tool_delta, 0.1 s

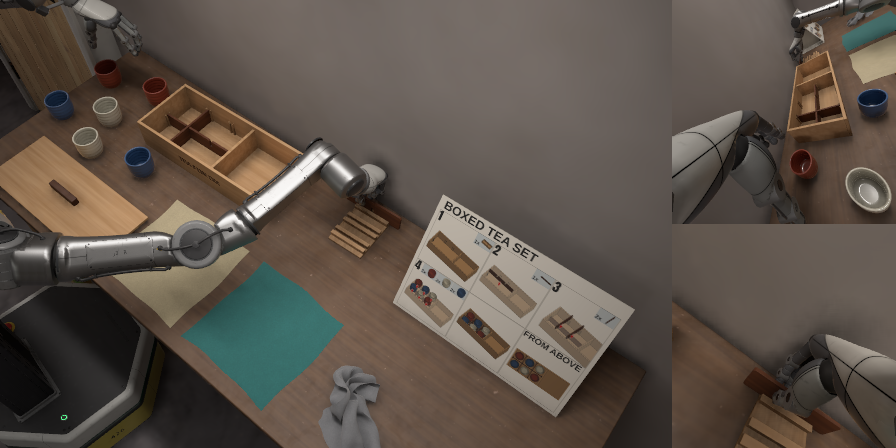R 48 1256 932, -1 100 -1, 61 1 79, 1, tips 17 39 134, 25 57 135, 7 57 135, -11 44 65. L -619 1097 1326, 0 100 0, -99 0 15, 104, tips 9 10 133, 25 -112 135, 6 -113 135, -11 -113 131. Base. Camera 1300, -2 83 56, 100 2 0

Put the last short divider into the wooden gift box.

R502501496500500499499t502514496i499496499m499492496r500501497 L500500500
